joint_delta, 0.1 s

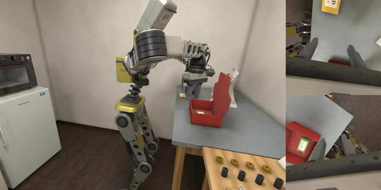R joints 123 60 -112 125 107 -87 106, 348 -230 203, 0 0 -100, -71 -71 0, 41. L joints 112 65 -120 125 -89 77 -30, 352 259 108, 0 0 -100, 100 5 0, 77. Torso joints 436. Base. Camera 279 -882 418, -25 91 -32, 96 27 2

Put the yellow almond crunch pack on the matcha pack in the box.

L510610492500481536405500 B500500500
